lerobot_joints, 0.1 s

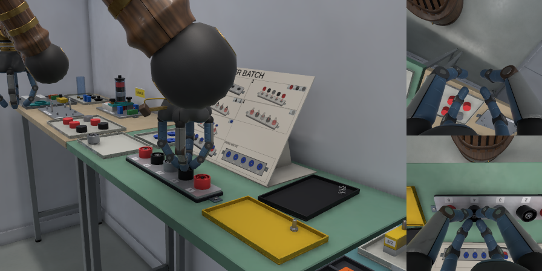R joints 49 40 -102 108 38 -96 17, 521 -74 59, 1 -1 -100, 71 70 0, 19, tips 0 -19 178, 18 0 178, 0 20 178, -19 0 178. L joints -5 29 88 114 -31 -112 -111, 286 659 123, 0 0 -100, -96 26 0, 47, tips 0 33 179, 33 0 179, 0 -34 179, -34 0 179. Torso joints 551. Base. Camera 11 -828 371, 58 77 -26, 80 -60 1
{"right_j1.pos": 48.7, "right_j2.pos": 39.6, "right_j3.pos": -101.6, "right_j4.pos": 107.6, "right_j5.pos": 38.3, "right_j6.pos": -96.4, "right_j7.pos": 16.8, "right_grip.pos": 10, "right_thumb_x.pos": 0.0, "right_thumb_y.pos": -19.1, "right_thumb_z.pos": 178.1, "right_index_x.pos": 18.4, "right_index_y.pos": 0.0, "right_index_z.pos": 178.2, "right_middle_x.pos": 0.1, "right_middle_y.pos": 19.5, "right_middle_z.pos": 178.0, "right_ring_x.pos": -18.7, "right_ring_y.pos": -0.2, "right_ring_z.pos": 178.4, "left_j1.pos": -5.1, "left_j2.pos": 28.7, "left_j3.pos": 88.2, "left_j4.pos": 114.0, "left_j5.pos": -31.1, "left_j6.pos": -112.0, "left_j7.pos": -110.8, "left_grip.pos": 24, "left_thumb_x.pos": 0.0, "left_thumb_y.pos": 33.3, "left_thumb_z.pos": 178.5, "left_index_x.pos": 33.2, "left_index_y.pos": -0.1, "left_index_z.pos": 178.7, "left_middle_x.pos": 0.2, "left_middle_y.pos": -33.6, "left_middle_z.pos": 179.0, "left_ring_x.pos": -33.6, "left_ring_y.pos": 0.5, "left_ring_z.pos": 178.9, "t1.pos": 551.2, "forward.pos": 0.0, "left.pos": 0.0, "turn_left.pos": 0.0}

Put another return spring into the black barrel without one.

{"right_j1.pos": 48.7, "right_j2.pos": 39.6, "right_j3.pos": -101.6, "right_j4.pos": 107.6, "right_j5.pos": 38.3, "right_j6.pos": -96.4, "right_j7.pos": 16.8, "right_grip.pos": 10, "right_thumb_x.pos": 0.0, "right_thumb_y.pos": -19.6, "right_thumb_z.pos": 178.1, "right_index_x.pos": 20.4, "right_index_y.pos": 0.0, "right_index_z.pos": 178.2, "right_middle_x.pos": 0.1, "right_middle_y.pos": 19.2, "right_middle_z.pos": 178.1, "right_ring_x.pos": -20.0, "right_ring_y.pos": -0.2, "right_ring_z.pos": 178.9, "left_j1.pos": -5.1, "left_j2.pos": 28.7, "left_j3.pos": 88.2, "left_j4.pos": 114.1, "left_j5.pos": -31.1, "left_j6.pos": -112.0, "left_j7.pos": -110.8, "left_grip.pos": 24, "left_thumb_x.pos": 0.0, "left_thumb_y.pos": 32.8, "left_thumb_z.pos": 178.5, "left_index_x.pos": 32.9, "left_index_y.pos": -0.1, "left_index_z.pos": 178.6, "left_middle_x.pos": 0.2, "left_middle_y.pos": -33.1, "left_middle_z.pos": 178.9, "left_ring_x.pos": -33.7, "left_ring_y.pos": 0.4, "left_ring_z.pos": 178.9, "t1.pos": 551.2, "forward.pos": 0.0, "left.pos": -0.1, "turn_left.pos": 0.0}
